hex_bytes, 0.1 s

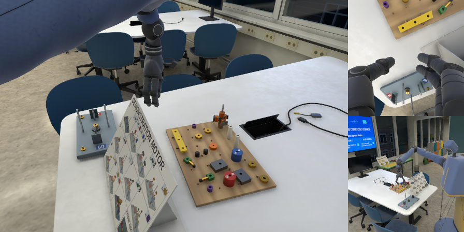R -79 455 806, -2 100 -5, -20 -5 -98, 51, tips 0 -37 176, 15 36 178, -15 36 178. Base. Camera 650, 0 56 83, 100 1 0

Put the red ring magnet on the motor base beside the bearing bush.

92684E841800800800AAF800800800800800800800800800800800800
